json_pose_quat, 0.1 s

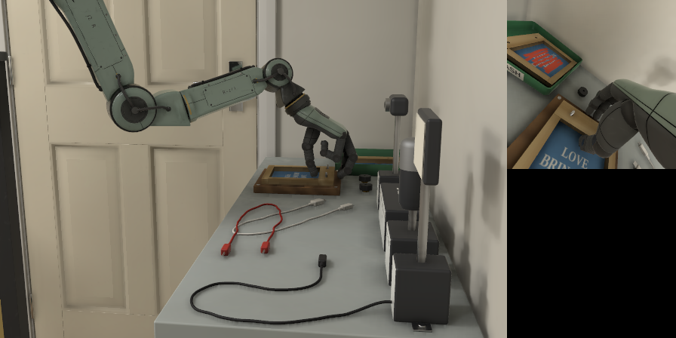R 637 -225 39, 1 0 -100, 70 -71 1, 45, tips 19 24 148, 30 88 151, 8 89 150, -14 50 71. Base. Camera -398 -1311 373, 58 78 -22, 80 -60 -1
{"arm": {"position": [0.637, -0.225, 0.039], "rotation": [0.001, 0.925, 0.379, 0.007], "gripper": 0.045, "thumb": [0.019, 0.024, 0.148], "index": [0.030, 0.088, 0.151], "middle": [0.008, 0.089, 0.150], "ring": [-0.014, 0.050, 0.071]}, "base": [0.000, 0.000, 0.000]}

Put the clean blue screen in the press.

{"arm": {"position": [0.638, -0.225, 0.048], "rotation": [0.002, 0.925, 0.379, 0.007], "gripper": 0.052, "thumb": [0.019, 0.020, 0.148], "index": [0.030, 0.090, 0.150], "middle": [0.008, 0.090, 0.150], "ring": [-0.014, 0.049, 0.077]}}
